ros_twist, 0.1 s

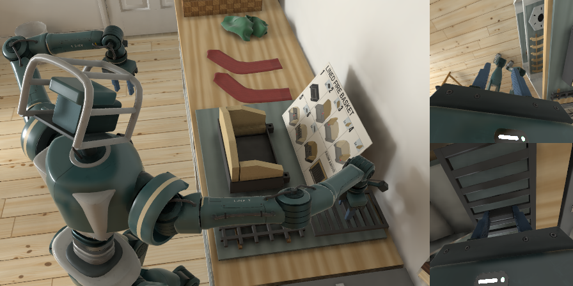R 518 -557 80, 0 -1 -100, -73 -69 1, 48. L 374 258 285, 0 0 -100, 27 -96 0, 46. Base. Camera -328 -665 1225, 54 40 -74, 59 -81 -1

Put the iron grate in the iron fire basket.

right_twist: {linear: {x: 0.006, y: 0.034, z: 0.234}, angular: {x: 0.05, y: 0.03, z: -0.19}}
right_gripper: {position: 0.038}
left_twist: {linear: {x: 0.000, y: 0.000, z: 0.000}, angular: {x: 0.00, y: 0.00, z: 0.00}}
left_gripper: {position: 0.046}
cmd_vel: {linear: {x: 0.000, y: 0.000}, angular: {z: 0.00}}
